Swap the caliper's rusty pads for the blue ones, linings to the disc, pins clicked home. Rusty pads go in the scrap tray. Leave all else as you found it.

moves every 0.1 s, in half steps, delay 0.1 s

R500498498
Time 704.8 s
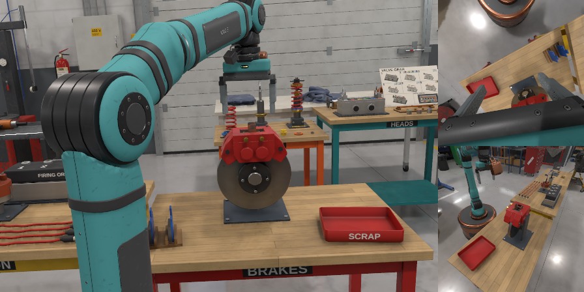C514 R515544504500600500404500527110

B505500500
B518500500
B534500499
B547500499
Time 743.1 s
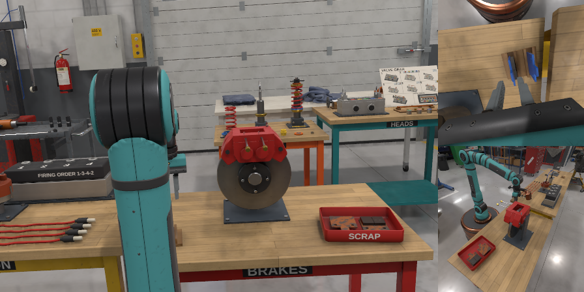C514 R455612537500600500401500489027

R500548498502502500500
R498560498
R498552498
R500534498
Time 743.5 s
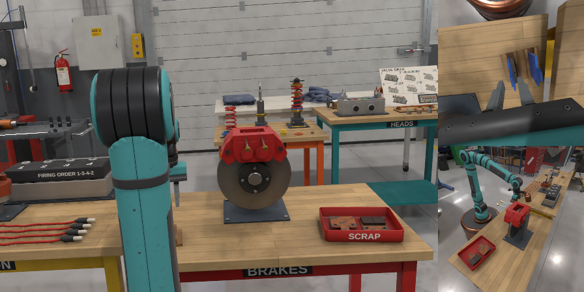C514 R455619537500600500401500490027

R500520498
R500508498
R500502498500500500472
hold
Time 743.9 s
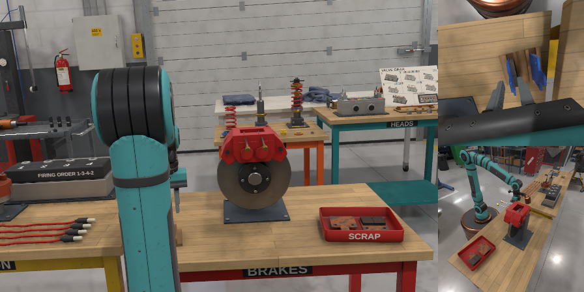C514 R455623537500600500401500490027

hold
hold
R502494498
R502468498
R502438500500498500500
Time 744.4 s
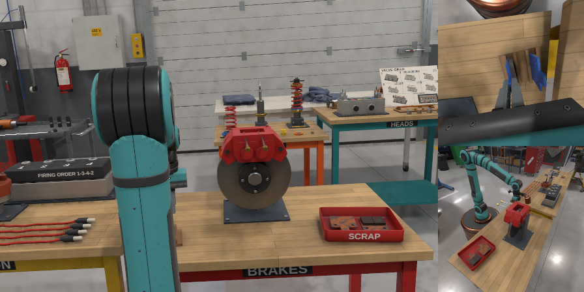C514 R455623537500600500401500490004

R511400507500490500500
R526378515500480500500
R544362527500466500500
R557356535500454500500
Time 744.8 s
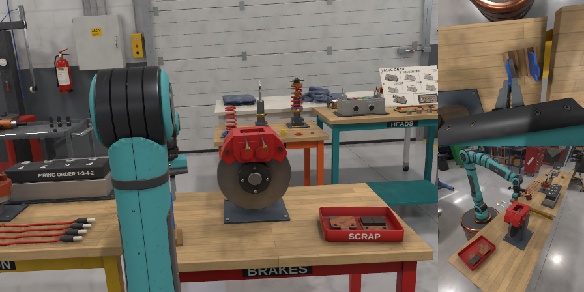C514 R457610538500600500401500485004

R566354540500446500500
R568356544500444500500
R570356544500444500500
R570356544500444500500
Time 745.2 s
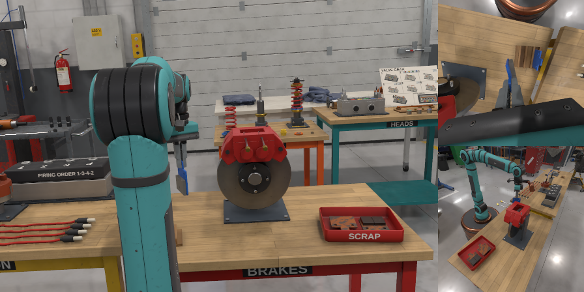C514 R465589544500600500408500461004

R570356544500442500500
R574360547500442500500
R583368552500440500500
R592378559500438500500
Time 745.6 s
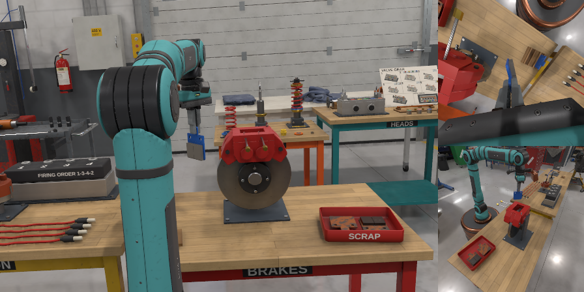C514 R477565551500600500426500433004

R605398565500436500500
R614418572500436498500
R625446579500438498500
R630472584500440498500
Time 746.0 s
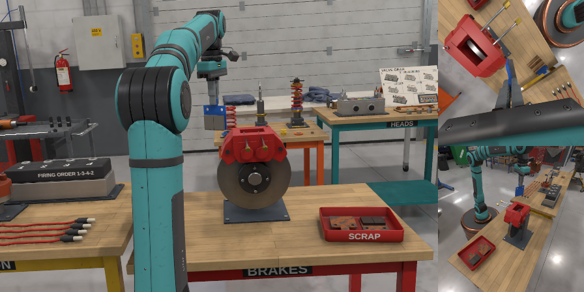C514 R495544563500600500459500409004

R627496581500446500500
R614512572500452500500
R581530548500468500500
R546542526502482498500
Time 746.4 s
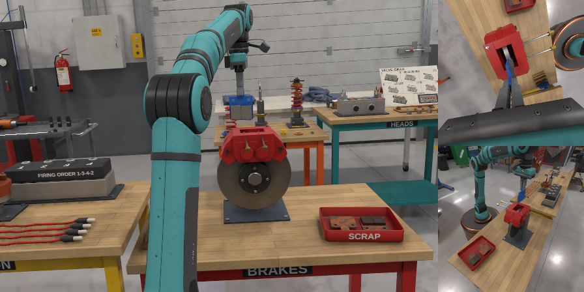C514 R516542577500600500490500400004

R515536508502492498500
R502518500
hold
hold
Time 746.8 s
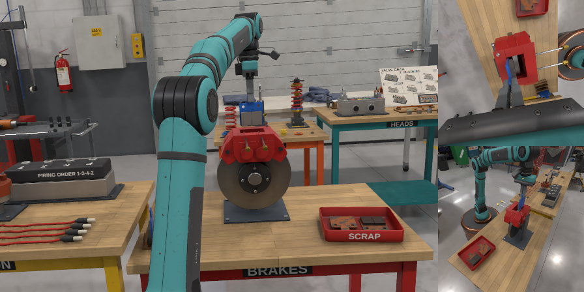C514 R522548581500600500499500400004

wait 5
R498496498
hold
hold
R498514496
R499532496500500502500
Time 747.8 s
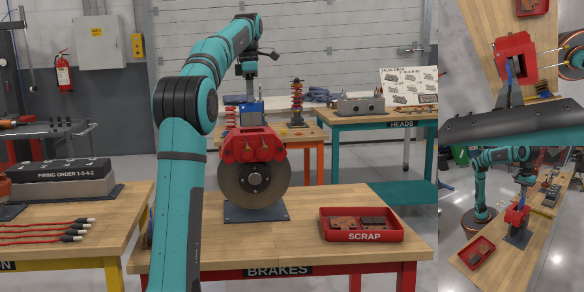C514 R522548581500600500499500400004

R498550500
R500560502
R498572502
R500578500
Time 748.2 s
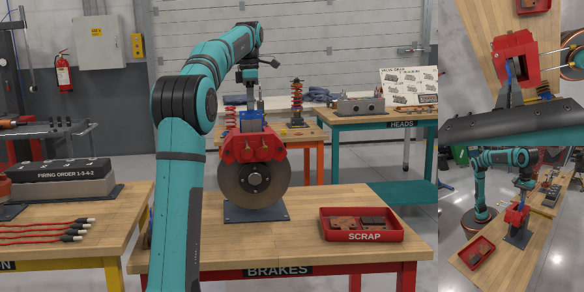C514 R522554581500600500499500400004

R500570498
R500556498
R498532496
R498512496
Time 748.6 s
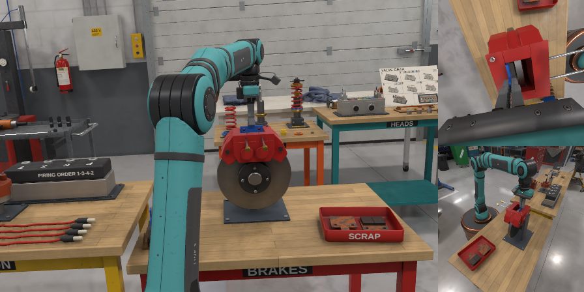C514 R522567582500600500499500400004

hold
hold
R500500498498500500524
hold
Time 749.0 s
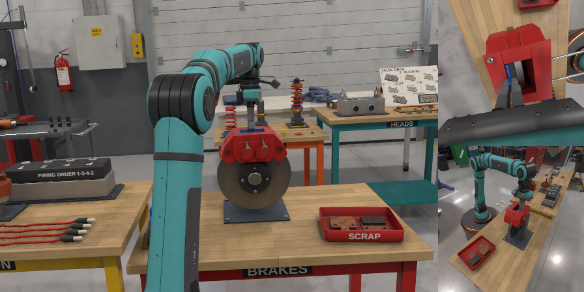C514 R522570582500600500499500400004

R500500498500500500500
hold
R500494498
R500480498
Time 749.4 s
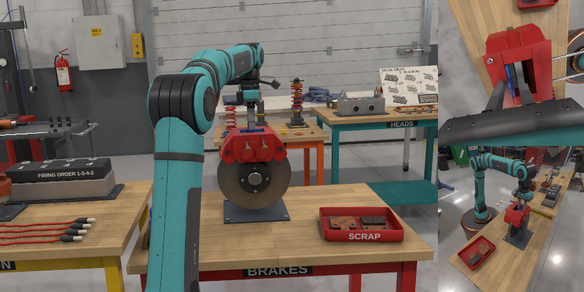C514 R522571582500600500499500400028

R494462497
R469448482
R437444464
R402458442500502500500
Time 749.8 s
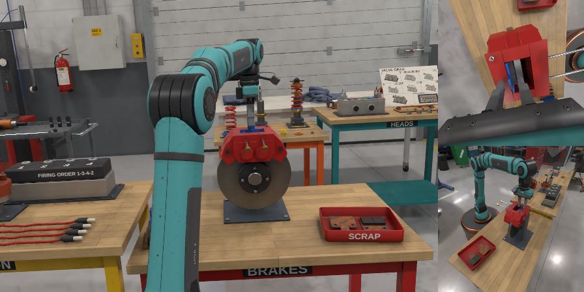C514 R521566581500600500499500400028

R376480429500504500500
R365510422500516500500
R365532420500528500500
R369554424500544500500
